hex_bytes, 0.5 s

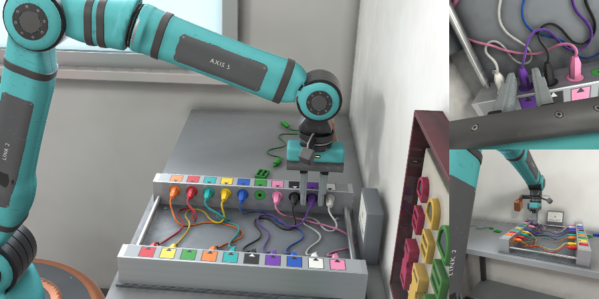R 182 602 1086, 0 100 -1, -99 0 11, 24. Camera 651, 0 41 91, 100 0 0

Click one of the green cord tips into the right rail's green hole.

79B83C5827F87EB873C06
